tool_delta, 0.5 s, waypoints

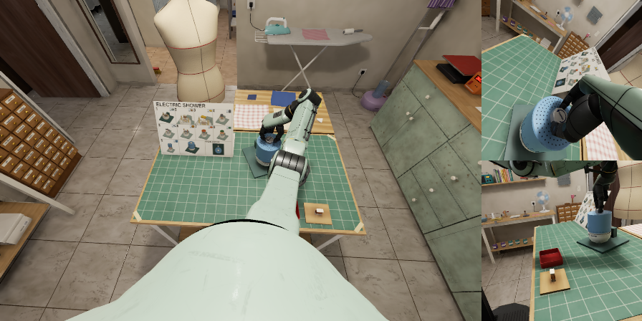R 141 693 625, 0 100 -1, -97 0 23, 21, tips 21 29 149, 20 83 150, 8 54 76, -14 52 68. Camera 1750, 0 81 58, 100 0 0

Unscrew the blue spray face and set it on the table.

R500500498500500490485t502527492i504473492m500499500r500499501
